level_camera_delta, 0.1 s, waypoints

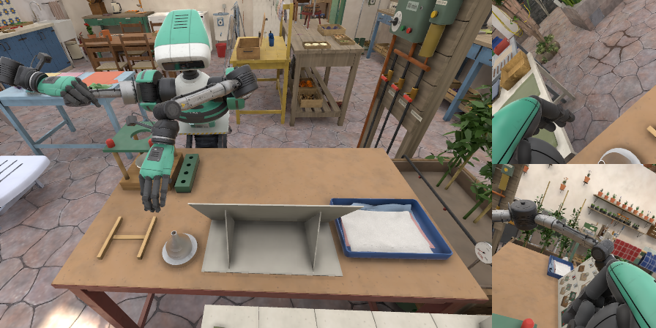R -489 305 690, 51 85 15, 85 -47 -26, 0, tips 21 44 80, 18 47 124, 6 44 75, -10 40 66, -22 38 59. L -256 458 445, -2 100 -7, 19 7 98, 96, tips 15 10 124, 21 -101 126, 4 -103 125, -12 -104 121, -28 -102 103. Base. Camera 696, -2 63 77, 100 3 0

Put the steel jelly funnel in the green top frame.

R516474492506514492500t500500501i500500500m500500501r500500501l500500500 L506523488502494499500t500500500i500499500m500499500r500500500l500500500 B499500500
